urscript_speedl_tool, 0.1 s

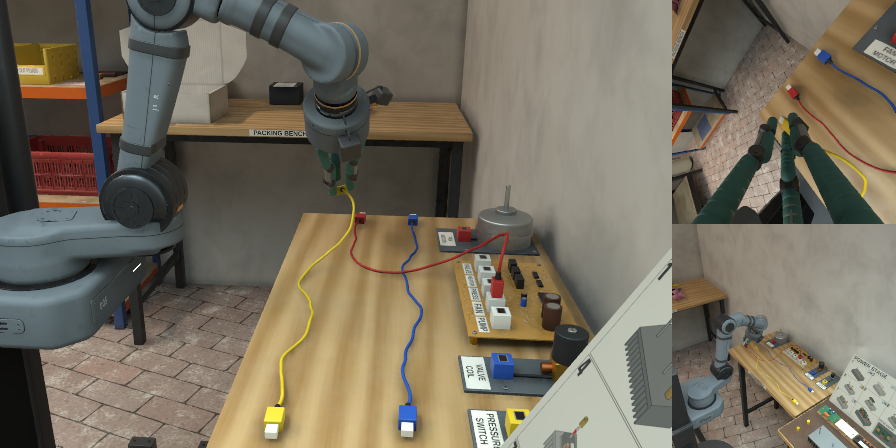R 8 309 1082, 3 79 61, 98 10 -18, 21. Base. Camera 406, 0 34 94, 100 -1 0

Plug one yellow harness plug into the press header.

speedl(in_tool([-0.068, 0.078, -0.122, -0.10, -0.41, -0.54]), a=5)
rq_move(231)
set_base([0.000, 0.000, 0.00])
